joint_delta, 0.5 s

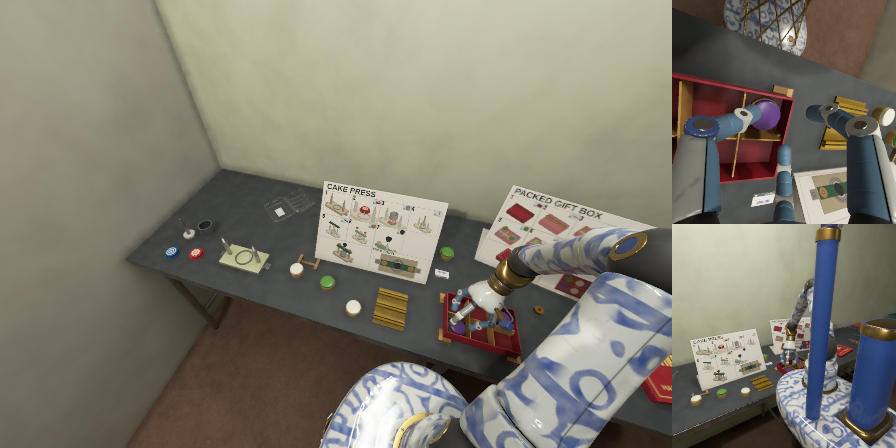R joints 34 43 18 107 -2 52 -93, 413 -78 86, -28 29 -92, 27 94 21, 57, tips 0 -37 147, 31 18 146, -32 19 147. Torso joints 588. Base. Camera 16 176 812, 65 21 -73, 31 -95 0

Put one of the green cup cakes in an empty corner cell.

R455539523385464462471509t500496500i504502500m496502500
